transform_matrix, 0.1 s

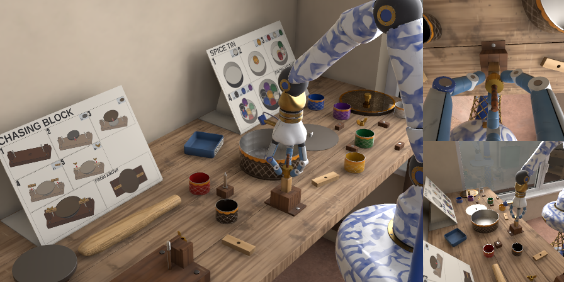R 444 88 118, 1 1 -100, -25 -97 -1, 28, tips 0 -23 145, 20 10 146, -18 10 146. Base. Camera -612 959 941, 75 -45 -48, -52 -85 -1
matrix: 0.967 -0.254 0.013 0.444 -0.254 -0.967 0.006 0.088 0.011 -0.009 -1.000 0.118; gripper: 0.028; thumb: 0.000 -0.023 0.145; index: 0.020 0.010 0.146; middle: -0.018 0.010 0.146
base: 0.000 0.000 0.000

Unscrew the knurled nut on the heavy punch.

matrix: 0.708 -0.706 0.014 0.444 -0.706 -0.708 -0.002 0.087 0.011 -0.008 -1.000 0.118; gripper: 0.029; thumb: 0.000 -0.023 0.146; index: 0.020 0.011 0.146; middle: -0.019 0.011 0.146
